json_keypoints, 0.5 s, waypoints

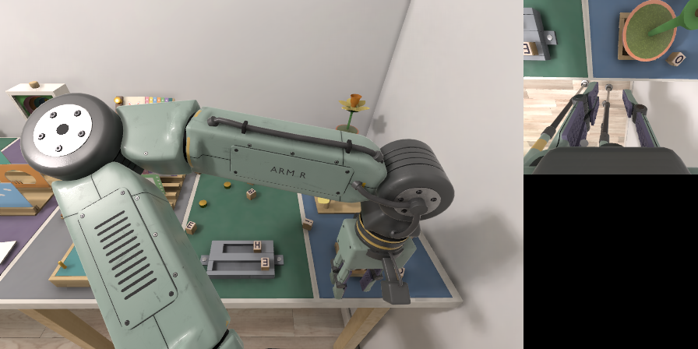R 458 -122 86, 0 0 -100, 14 -99 0, 40. Base. Camera 239 11 513, 75 10 -66, 13 -99 0
{"arm": {"points": [458.2, -122.9, 206.1, 454.3, -92.8, 86.2, 462.7, -151.9, 86.0]}, "base": [0.0, 0.0, 0.000]}

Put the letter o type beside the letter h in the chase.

{"arm": {"points": [506.2, -223.1, 196.5, 481.4, -205.9, 76.6, 530.4, -239.9, 76.4]}, "base": [-0.6, 0.0, 0.000]}
